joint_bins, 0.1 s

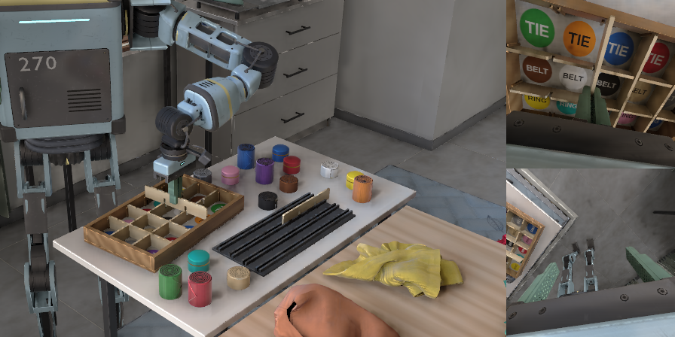R joints 100 42 -62 115 -80 115 -105, 385 -197 371, 0 0 -100, 0 -100 0, 110. L joints 76 56 -89 116 67 -78 -76, 374 259 66, 0 0 -100, 66 -75 0, 4. Torso joints 500. Base. Camera 2035 0 1025, -86 24 -46, 25 97 3

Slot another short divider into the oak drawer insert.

128 128 128 128 128 128 128 255 128 128 128 128 128 128 128 0 128 128 128 128
